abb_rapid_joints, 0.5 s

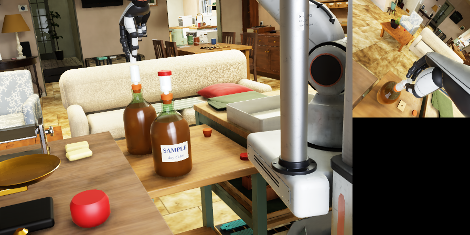R joints -37 38 54 -29 62 5, 702 470 403, -1 1 -100, 94 35 -1, 16, tips 22 48 176, 33 85 177, 9 85 178, -15 60 82, -31 59 74. Torso joints 560. Base. Camera -729 451 531, 96 -9 -27, -11 -99 -8
MoveAbsJ [-37.3,38.1,54.4,-28.6,61.6,4.9], vmax, fine, tool0;
g_MoveTo 16.3;
Set_thumb [22.0,47.8,176.0];
Set_index [33.3,85.4,177.5];
Set_middle [9.1,85.5,177.7];
Set_ring [-14.6,59.9,82.0];
Set_little [-31.1,58.7,74.4];
Set_torso [560.2];
Set_base [0.0,0.0,0.0];

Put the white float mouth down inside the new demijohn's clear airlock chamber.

MoveAbsJ [-36.9,38.6,56.2,-27.5,59.2,5.7], vmax, fine, tool0;
g_MoveTo 1.4;
Set_thumb [22.0,52.4,174.9];
Set_index [33.8,84.2,177.6];
Set_middle [9.1,83.5,176.8];
Set_ring [-14.9,60.0,82.0];
Set_little [-30.5,58.2,75.0];
Set_base [0.1,0.1,0.0];
